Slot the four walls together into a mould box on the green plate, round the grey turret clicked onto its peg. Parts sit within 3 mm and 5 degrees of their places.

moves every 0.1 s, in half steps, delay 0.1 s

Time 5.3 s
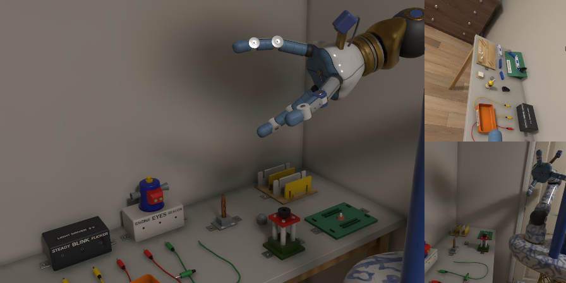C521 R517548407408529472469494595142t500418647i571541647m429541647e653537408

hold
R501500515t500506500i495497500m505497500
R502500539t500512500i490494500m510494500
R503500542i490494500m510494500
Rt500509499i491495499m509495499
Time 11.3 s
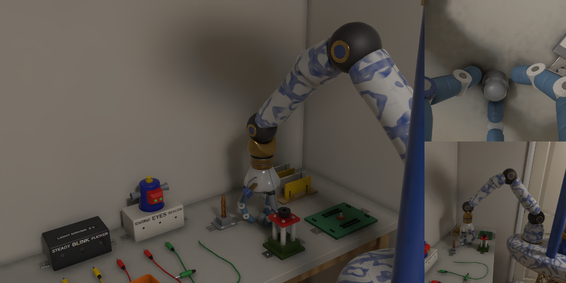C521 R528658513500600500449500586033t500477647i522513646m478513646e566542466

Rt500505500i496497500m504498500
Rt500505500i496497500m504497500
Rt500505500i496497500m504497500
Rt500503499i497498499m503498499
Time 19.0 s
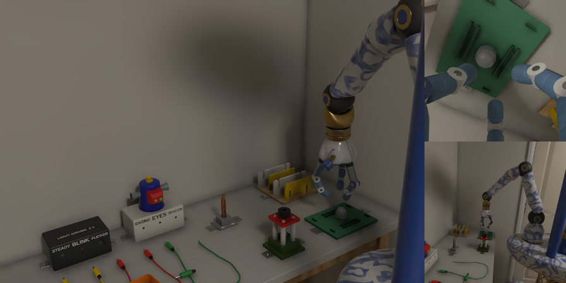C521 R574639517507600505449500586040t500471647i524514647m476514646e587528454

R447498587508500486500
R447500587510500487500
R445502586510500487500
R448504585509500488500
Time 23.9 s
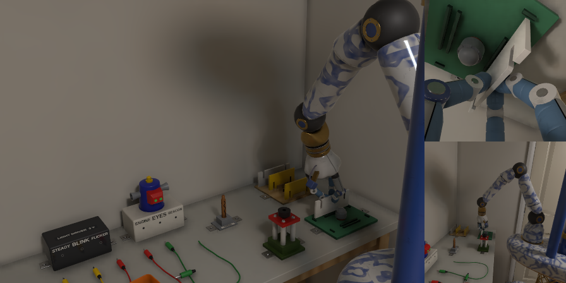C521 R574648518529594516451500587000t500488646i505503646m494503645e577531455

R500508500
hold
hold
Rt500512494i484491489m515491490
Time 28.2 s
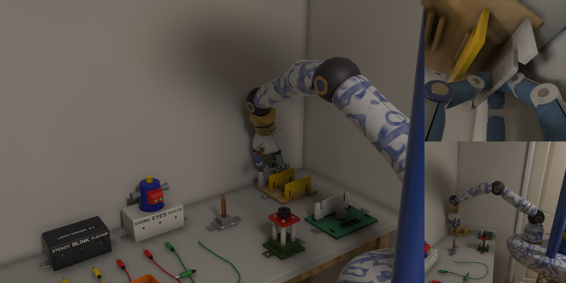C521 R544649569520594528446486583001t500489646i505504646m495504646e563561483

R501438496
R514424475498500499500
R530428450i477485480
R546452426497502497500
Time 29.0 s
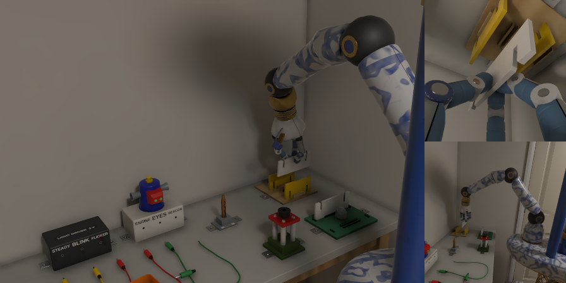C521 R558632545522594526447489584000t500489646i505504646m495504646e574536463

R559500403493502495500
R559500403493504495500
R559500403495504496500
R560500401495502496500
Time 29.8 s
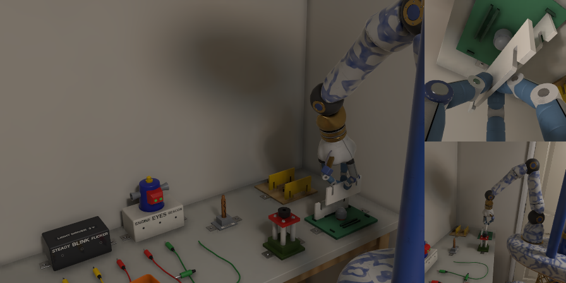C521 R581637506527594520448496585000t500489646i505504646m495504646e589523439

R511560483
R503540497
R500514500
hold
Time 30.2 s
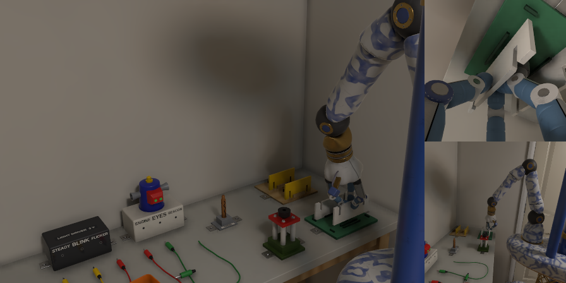C521 R582645504527594519448497586000t500489646i505504646m495504646e585524443

hold
R500500500
R502504501
R502508501499498502500
R501510503499498504500
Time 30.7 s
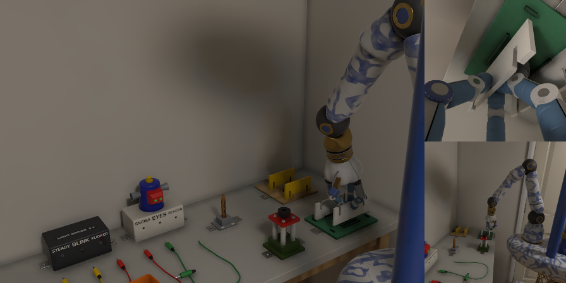C521 R582646504527594519448497586000t500489646i505504646m495504646e585524444

R500512500
R500512500
R500512500
R500510500
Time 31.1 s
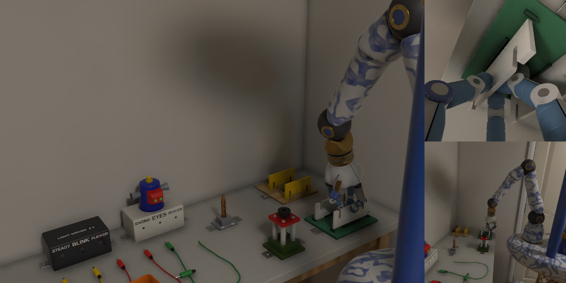C521 R582648504526595519448497585000t500489646i505504646m495504646e584525445

R500506500
hold
hold
Rt500513493i485491489m516490489
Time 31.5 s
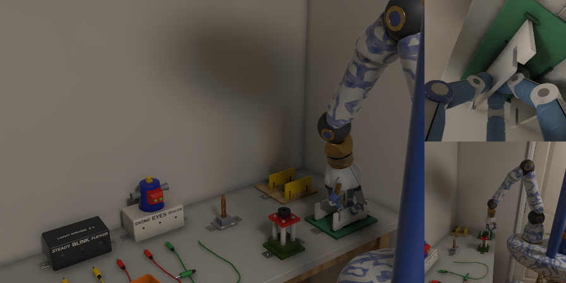C521 R582649504526595519448497585001t500488646i506505646m494504646e584525446

Rt500502499i497498499m503498499
Rt500499500i501500500m499500500
Rt500499500i501500500m499501500
Rt500499499i501501499m499501499
Rt500498499i502501499m498501499
Rt500493500i508504500m492504500
R500494500t500488500i511505500m489505500
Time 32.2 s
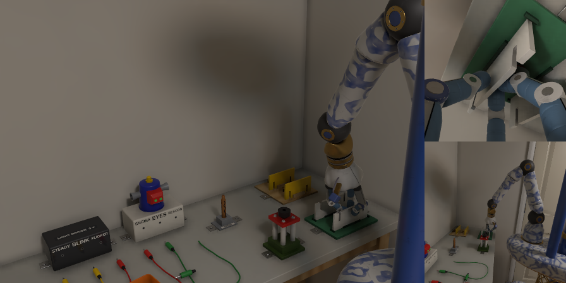C521 R582649504526595519448497585009t500484646i509507646m491506646e584525446

R499470504t500492501
R494448510497500501500t500498500i506503501
R479446537497500503500
R461458567495500507500
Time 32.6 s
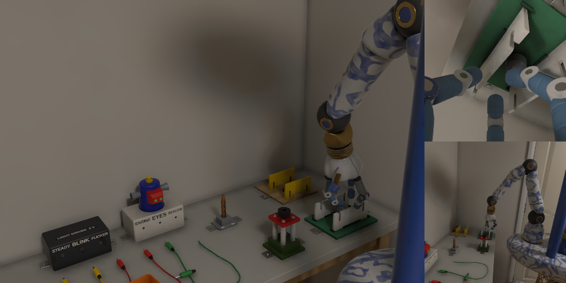C521 R580641507524595518448497585027t500477647i518511646m482511646e587524443

R452476584493502508500i501500500
R450490590493502508500
R450498590495500509500
R450502590494500510500
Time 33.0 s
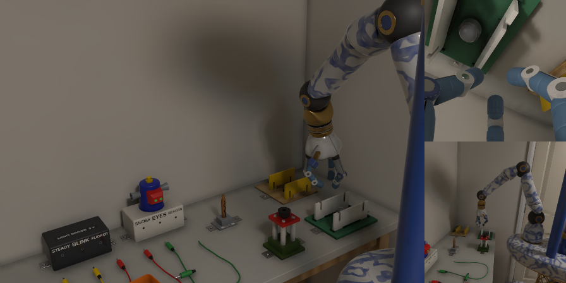C521 R570637526519597512449499586027t500478647i519511647m482511646e582530456

R451502588494500510500
R451504586495500509500
R459510572497500507500
R470516555500502506500
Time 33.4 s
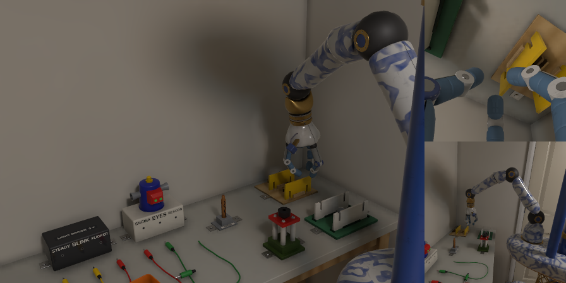C521 R560638543514599507449501586027t500478647i519511647m482511646e577540471

R485512528500500504500
R495504509
hold
hold
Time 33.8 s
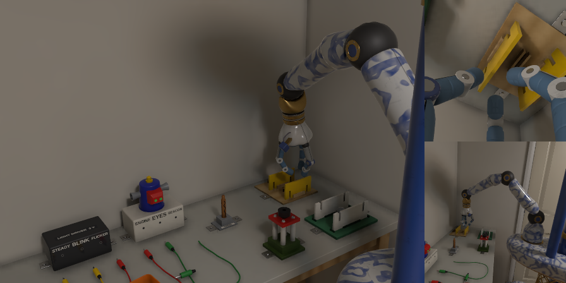C521 R558640547512599507449500586027t500478647i519511647m482511646e576543474

R502520501t500503500i498499500m502499500
R503540499500502500500t500505500i496498500m503498500
R502544501t500505500m503498500
R502532501t500505500i496497500m504498500
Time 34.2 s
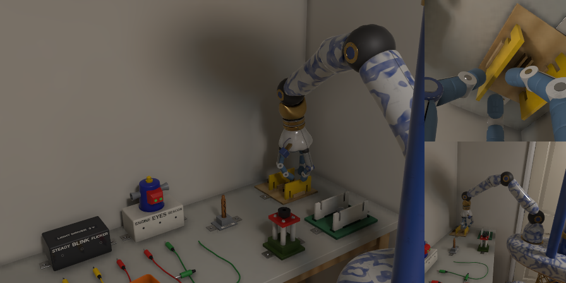C521 R558646547512599507450500587021t500482647i516510647m484510646e576545476

R500516500t500505500i496497500m504498500
R501506498t500505500i496497500m504498500
Rt500505500i495498500m504498500
Rt500505500i495498500m504498500
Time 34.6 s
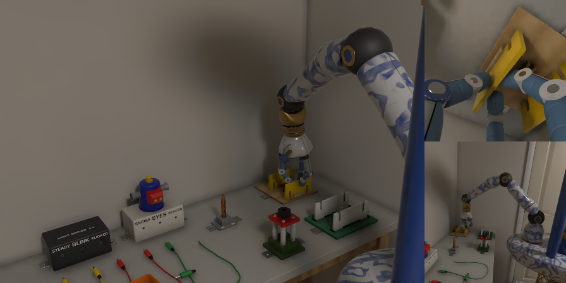C521 R558649547512599507450500587011t500488647i512507647m488508646e575546476

Rt500500499i499500500m504497500
Rt500499500m504497500
R500494500m505496499
R500468500t500502499i498498499m501499499
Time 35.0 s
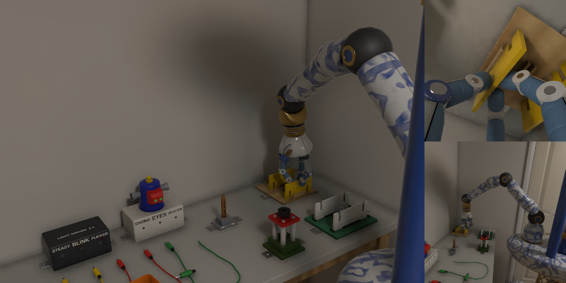C521 R558648547512599507450500587008t500487647i511507647m491506647e575546476

R501440498500498500500t500511495i488492494m509494494
R511422489502484501500t500519490i479487486m517489487
R521424478504468501500t500522486i476485481m523485481
R529448469510454506500t500520488i478486482
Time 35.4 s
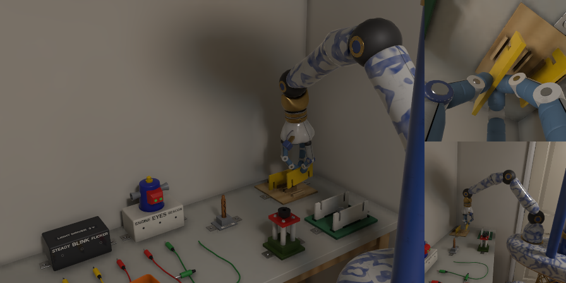C521 R561634545510599510440498580001t500490646i506505645m494505645e580538469

R533478464513446510500t500520487m522485482
R539492461516444508500t500520488
R539494461517444507500
R537494461514444501500
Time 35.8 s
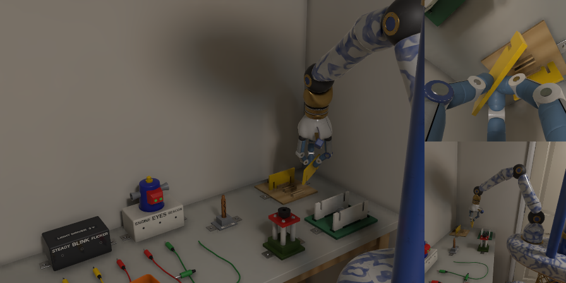C521 R568631537498597523414486549001t500490646i505505645m495505645e591528457

R539494459510442495500
R539496459502442488500
R539500461496442481500
R536502462491444479500
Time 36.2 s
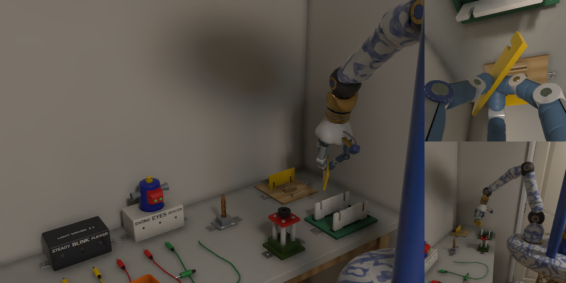C521 R575630528495597525401492509001t500490646i505505645m495505645e597524448

R537504461488444480500
R537504461488444482500
R537508461488444487500
R535514466492448493500
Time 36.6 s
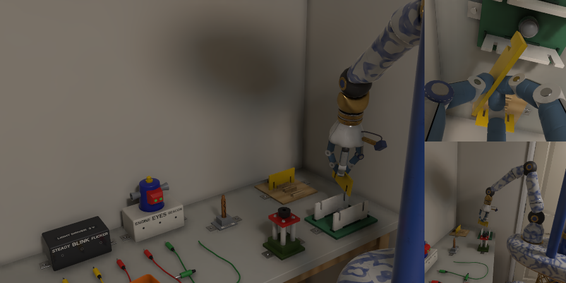C521 R583632520499599516405504469001t500490646i505505645m495505645e599523445

R529520470495456496500
R517516483496474499500
hold
hold
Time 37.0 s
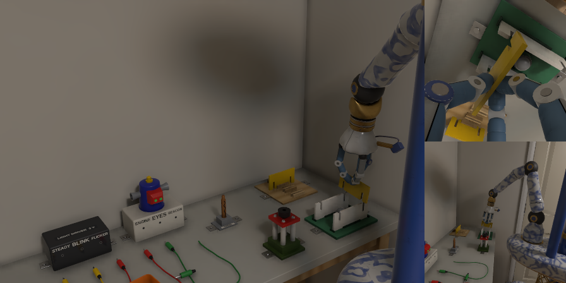C521 R587635516497599513414504450001t500490646i505505645m495505645e601523445

hold
R500500500499500497500
R497504503490498492500
R496506505484498487500
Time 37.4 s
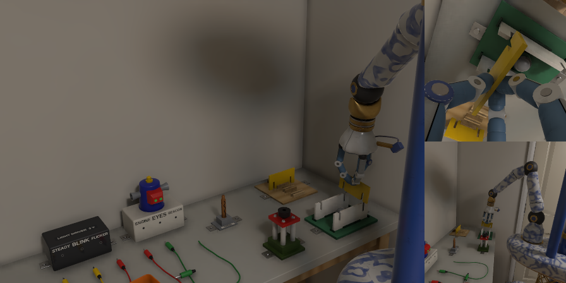C521 R587635516500599510414505449001t500490646i505505645m495505645e601524446

R499510504487498490500
R500510500
R500510500
R500512500
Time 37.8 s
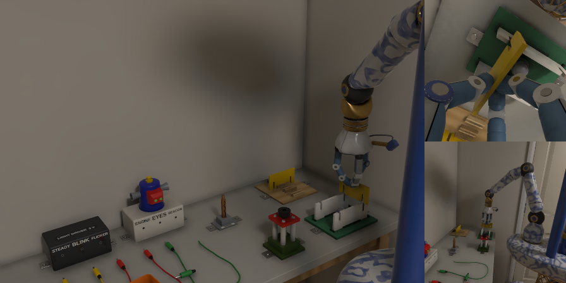C521 R587637516504600504415505448001t500490646i505505645m495505645e600525451

R500512500
R500512500
R500510500
R500510500
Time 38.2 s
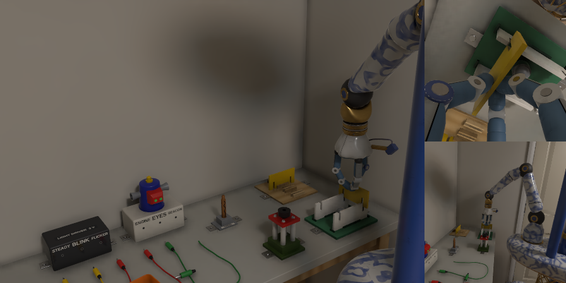C521 R587640516504600504415505448001t500490646i505505645m495505645e600526453

R500510500
R500512500
R500512500
R500512500
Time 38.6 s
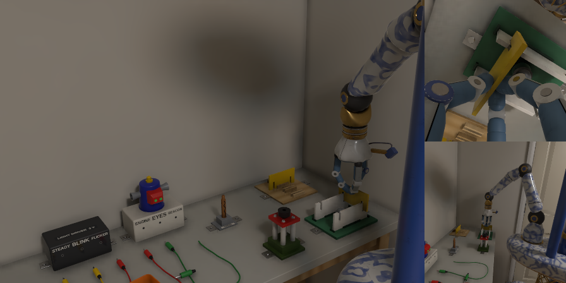C521 R587643516503600504415505448001t500490646i505505645m495505645e600527454

R500512500
R500510500
R500510500
R500512500
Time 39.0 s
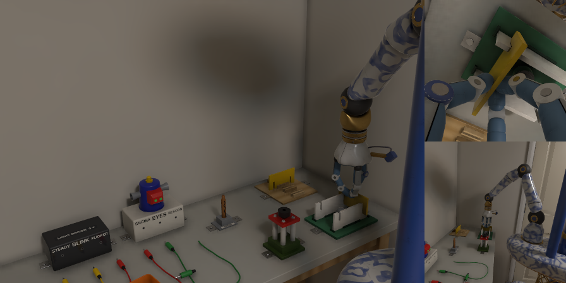C521 R587645516503600504414505448001t500490646i505505645m495505645e600527456

R501512498
R501512498e491502507
R500510500e491504507
R499510502
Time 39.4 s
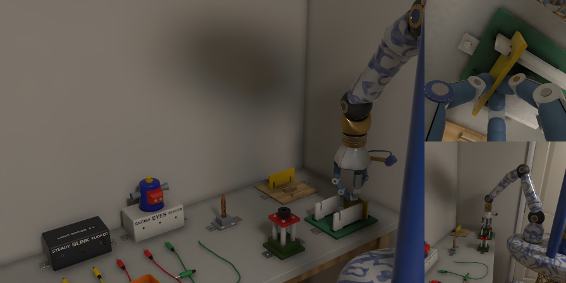C521 R587647516503600504415505448001t500490646i505505645m495505645e599528458

R500510500
hold
R500502500
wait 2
Rt500511494i487491491m513491491
R500500500t500501499i499499499m501499499
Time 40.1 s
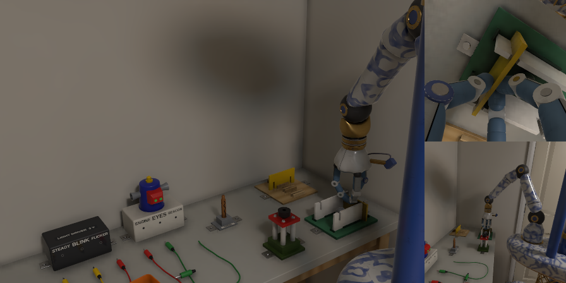C521 R587648516503600504415505448001t500490646i505505645m495505645e599528458

Rt500499500i501500500m499500500
Rt500499500i501501500m499501500
Rt500499500i501501500m498501500
R500496500t500498500i502501500m498501500
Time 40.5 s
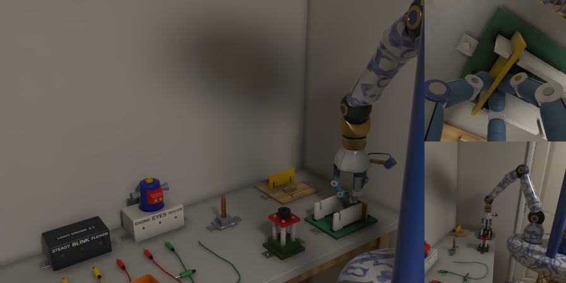C521 R587648516503600504415505448005t500487646i507507645m493506645e599528458

R497470501500502500500t500492499i508504500m490504500
R493442508500508500500t500489500i510504501m488505501
R477442525506526502500t500493500m490504501
R463458546513544505500i506502501
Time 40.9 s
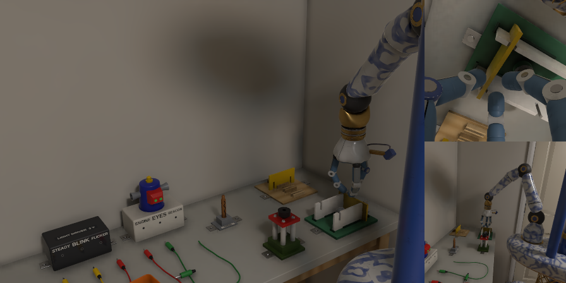C521 R585639518503600506410505456025t500478646i516510646m483510646e598526454

R456478554517552511500
R456490552521552517500
R456498552524552520500
R456498554524552522500
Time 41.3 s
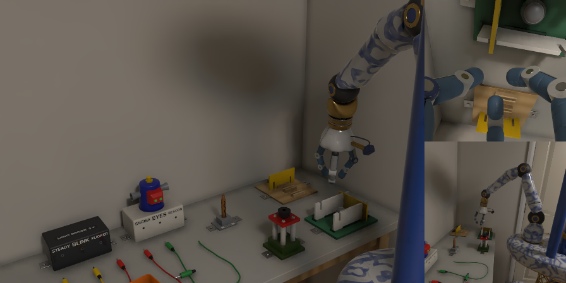C521 R575636530498598520400499493028t500478646i518511646m481511646e595527455

R455498555518552524500
R455498555510552523500
R454500557500554517500
R450502558491556512500
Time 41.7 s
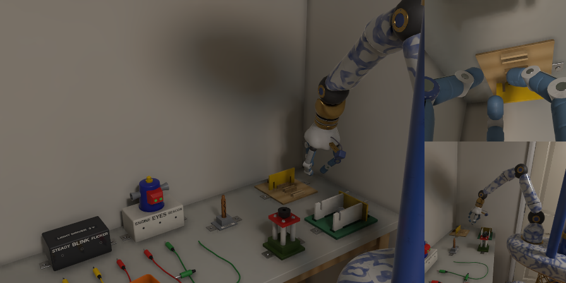C521 R564636544493596528408483536028t500478646i519511646m481511646e590530460

R452504558484556502500
R453504555479554494500
R454504553478554489500
R456504554481554488500
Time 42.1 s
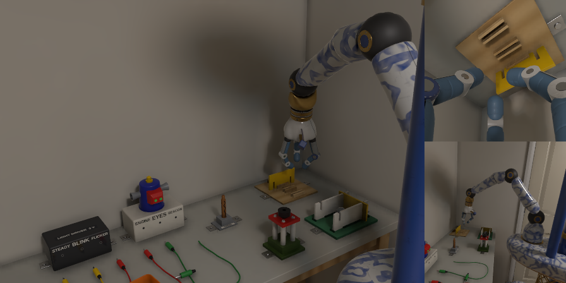C521 R556637554504599516426493567028t500478646i519511646m481511646e577543474

R460510549488550491500
R464518542493542495500
R479512526499524497500
hold
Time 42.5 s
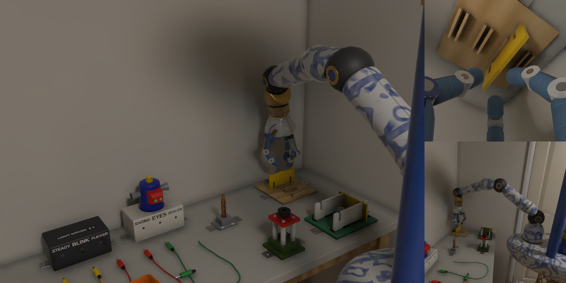C521 R549640562512599506449501586028t500478646i519511646m481511646e569558484

R500498500502502501500
hold
hold
R502522501t500502500i498499500m501499500
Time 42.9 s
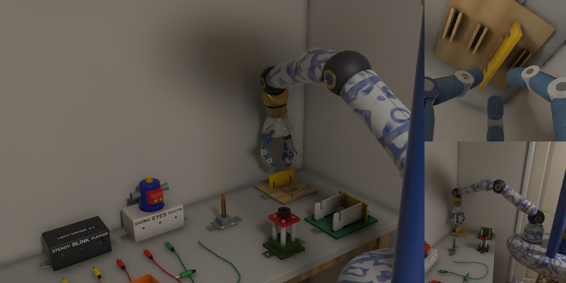C521 R549639562512599507450500587028t500478646i519511646m481511646e569558484

R502544501t500504500i496497500m503498500
R502548501t500504500
R500534500t500504500i496497500m503498500
R500516500t500504500i496498500m503498500
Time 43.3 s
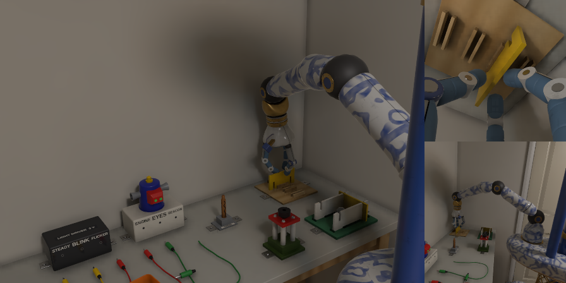C521 R549648562512599507450500587020t500482646i515509646m484509646e568561485

R500506500t500504500i496498500m503498500
Rt500504500i496498500m503498500
Rt500504500i496497500m503498500
Rt500504500i496497500m504498500
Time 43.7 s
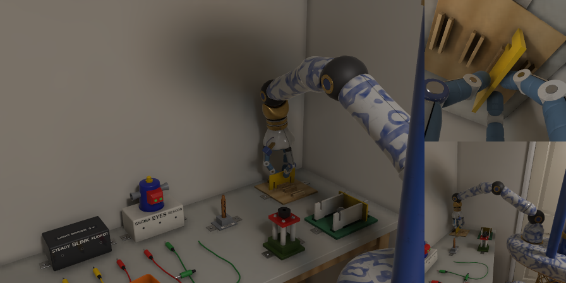C521 R549649562512599507450500586010t500487647i511506647m487507646e568561486

Rt500505500i498499500
R500494500t500499500i500500499m504498500
R500466500m504497500
R501436496502496501500m504497500
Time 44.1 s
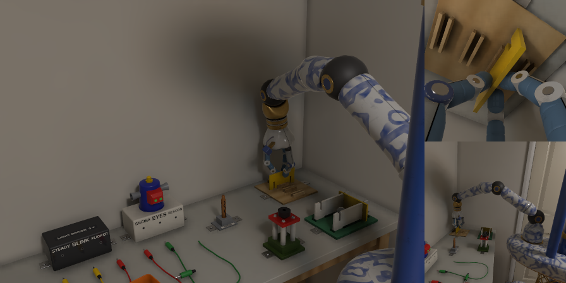C521 R549646563512599507450500586008t500487647i510506647m490506647e568560485

R508422479504482501500m504497500
R516426459505468504500m505497500
R522450444512456509500t500505498i495497498m505496497
R525476435519448512500t500514493i486491491m514491489
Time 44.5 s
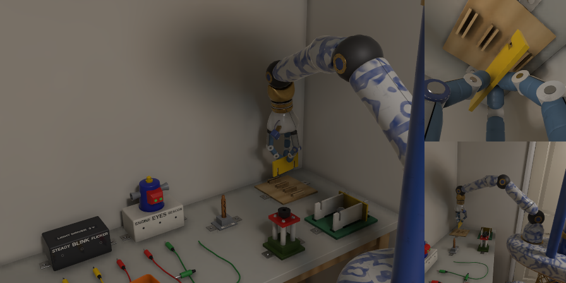C521 R552632555506599514433494574006t500486647i510506646m494504647e575544474

R527490431522444511500t500521488i478487483m521487481
R528494429521444508500t500521487i477486482m522486480
R529494425516442502500m522486482
R530496422510442495500i479487484m522486481
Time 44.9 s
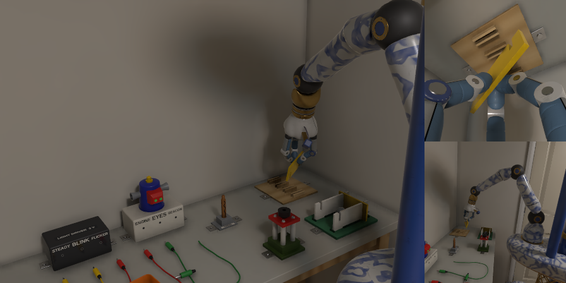C521 R557630541492595529410481538000t500488646i506504644m496503645e587529458

R528498423501442487500t500520489
R527502425493442480500
R526504427488444476500
R525506426486446475500
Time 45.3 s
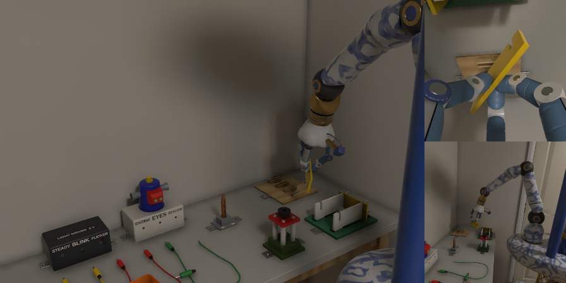C521 R562631525492597524400493498000t500489646i506504644m496504645e593524448

R526506427485444477500
R526506427488442482500
R523514434492448488500
R518522447494460493500
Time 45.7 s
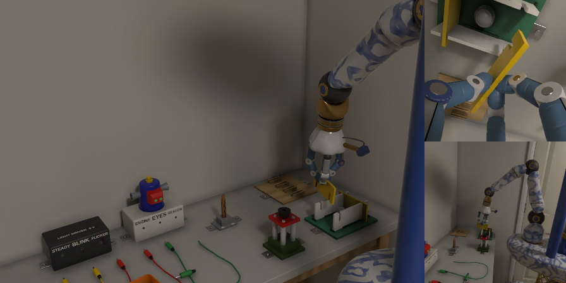C521 R568633509498599515409504459000t500489646i506504644m496504645e595522440

R512518470495476496500
hold
R501500498
hold
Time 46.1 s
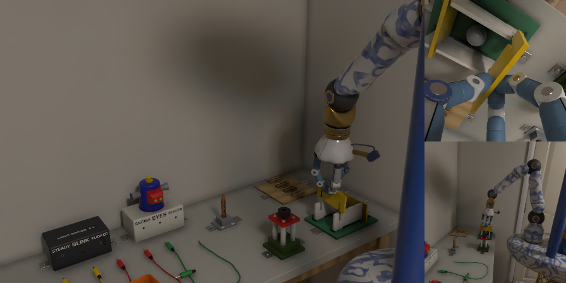C521 R569635505498599513414505450000t500489646i506504644m496504645e596522439

hold
R497502503493496497500
R495504502485490494500
R495508502490492494500
R497510501
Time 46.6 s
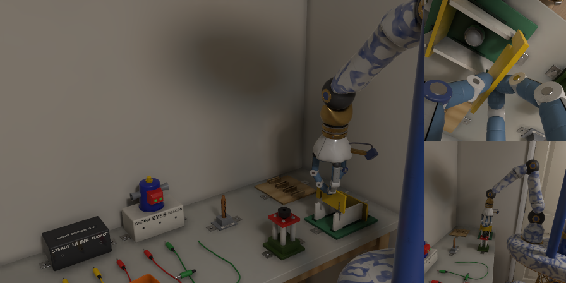C521 R569636505500600506416504446000t500489646i506504644m496504645e595523444

R498512499500500500500
R500512500
R502512501
R502510501
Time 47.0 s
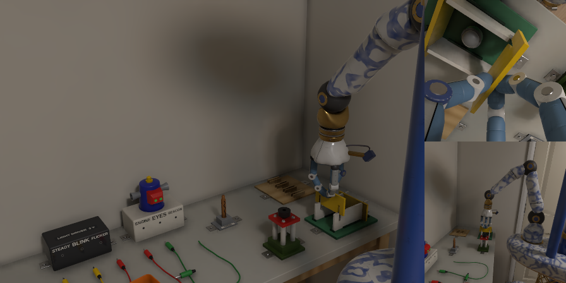C521 R568638505501600506416504445000t500489646i506504644m496504645e594524445

R500510500
R500512500
R500512500
R500510500
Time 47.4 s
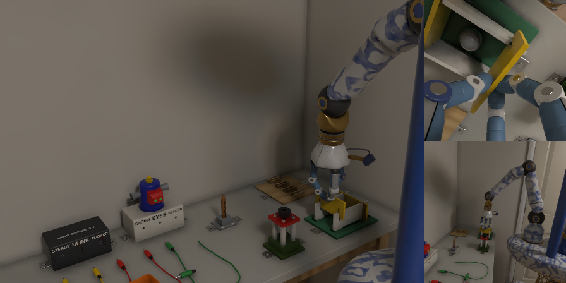C521 R568641505501600506416504445000t500489646i506504644m496504645e594524447

R500510500
R500512500
R500512500
R501512498
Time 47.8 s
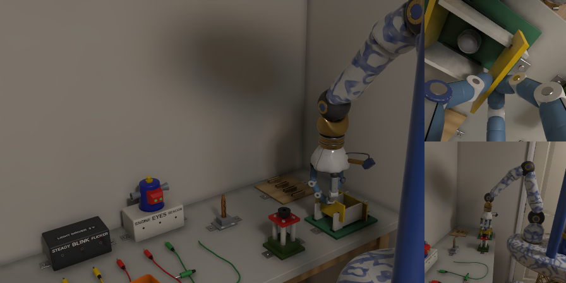C521 R568643506500600506416504445000t500489646i506504644m496504645e593525449

R501510498
R500510500
R499510502
R500512500
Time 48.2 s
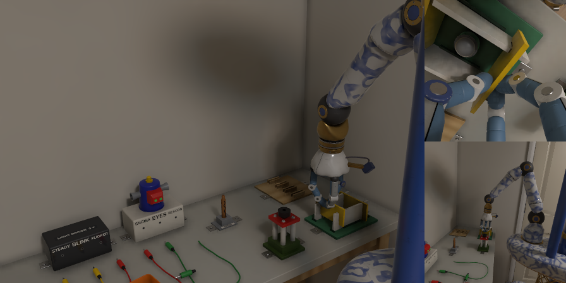C521 R568646505500600506416504445000t500489646i506504644m496504645e593525451

R500512500
R500512500
R500510500
R500506500
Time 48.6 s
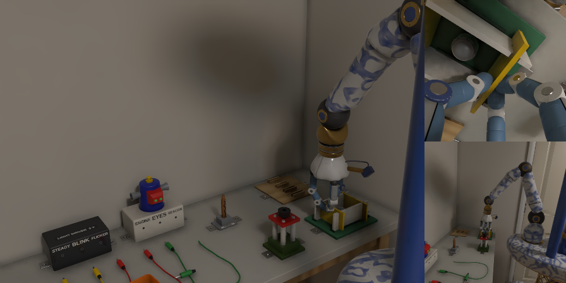C521 R568648505500600506416504445000t500489646i506504644m496504645e592526452

hold
hold
R500500500t500511494i488492492m513492491
Rt500501499i499499499m501499499
R498500499t500499500i501500500m499500500
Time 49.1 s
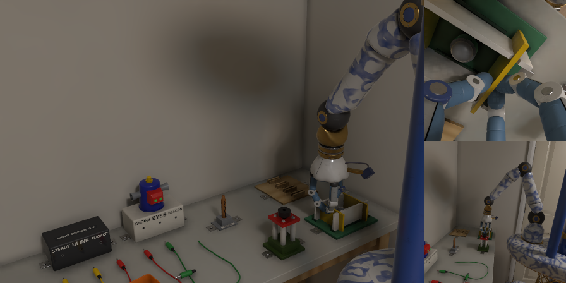C521 R568648505500600506416504445001t500488646i507505644m495504645e592526452

Rt500499500i501501500m499501500
R500500500t500499500i501501500m499501500
R500494500t500498500i502501500m498501500
R500470500t500492500i508504501m490505500
